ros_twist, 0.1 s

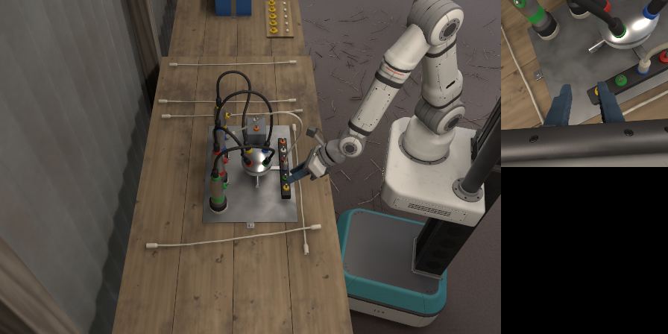R 445 261 966, 66 14 -73, -6 -97 -24, 32. Base. Camera 332 1122 2057, 18 -61 -77, -96 -28 0

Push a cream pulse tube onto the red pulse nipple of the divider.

twist: {linear: {x: -0.057, y: 0.043, z: 0.006}, angular: {x: 0.24, y: 0.64, z: 0.21}}
gripper: {position: 0.032}
cmd_vel: {linear: {x: 0.000, y: 0.000}, angular: {z: 0.00}}
